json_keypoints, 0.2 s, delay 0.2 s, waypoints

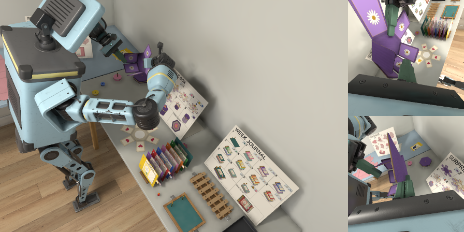R 479 -108 427, 3 82 -57, 98 -14 -15, 1. L 388 -35 419, 47 -52 -71, -88 -24 -41, 0. Base. Camera -120 -1046 1267, 46 49 -74, 82 -56 13
{"right": {"points": [475.2, -206.8, 495.8, 468.6, -106.9, 428.8, 489.2, -109.9, 425.6]}, "left": {"points": [330.9, 27.5, 504.3, 379.0, -37.5, 415.1, 396.6, -32.7, 423.2]}, "base": [0.0, 0.0, 0.000]}

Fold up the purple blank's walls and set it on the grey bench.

{"right": {"points": [475.2, -206.8, 495.9, 469.0, -107.0, 428.8, 488.9, -109.8, 425.8]}, "left": {"points": [345.0, 43.6, 532.4, 393.1, -21.5, 443.3, 410.7, -16.6, 451.4]}, "base": [-0.1, -0.1, 0.000]}
